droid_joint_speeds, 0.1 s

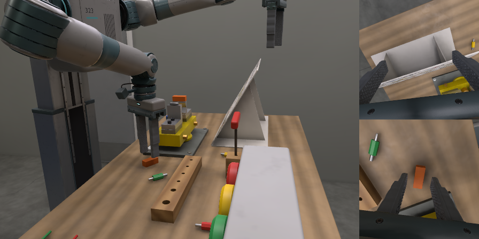R joints 82 42 -112 131 -113 74 24, 423 -179 45, 1 0 -100, -94 35 0, 46. L joints 103 31 -92 76 99 -97 46, 706 218 339, 0 0 -100, 0 -100 0, 128. Torso joints 773. Base. Camera 915 -899 387, -45 85 -27, 89 46 -4

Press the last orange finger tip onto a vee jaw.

[-0.03, -0.03, -0.11, -0.06, -0.09, -0.09, 0.02, 0.64, 0.01, 0.00, 0.00, -0.01, 0.00, -0.01, 0.00, 0.00, -0.005, 0.000, 0.000, 0.00]
